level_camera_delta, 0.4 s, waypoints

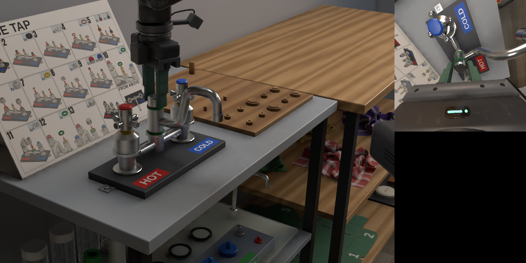R -77 408 1103, 0 100 0, 56 0 -83, 36. Base. Camera 546, 1 40 92, 100 -1 0

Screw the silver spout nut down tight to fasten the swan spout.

R500500500500389500500 B500500500
